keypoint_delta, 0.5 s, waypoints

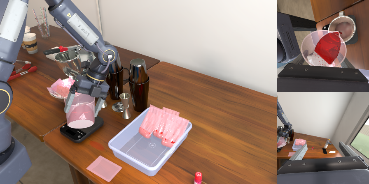R -303 207 156, 85 7 52, 50 -41 -76, 110. L -223 550 716, -44 85 -30, 74 53 42, 100. Camera 683, -2 56 83, 100 4 0

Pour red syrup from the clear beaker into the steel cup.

R500500500500500500500500500 L499497508487488478516505500
